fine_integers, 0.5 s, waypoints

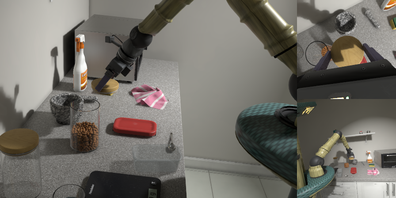R 660 246 205, 46 28 -84, 54 -84 2, 99. Camera -216 863 654, 65 -63 -43, -66 -75 9
65985,24590,20529,-27619,-8172,-8239,9853

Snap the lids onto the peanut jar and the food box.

64226,27656,21680,-27464,-8535,-8104,8864
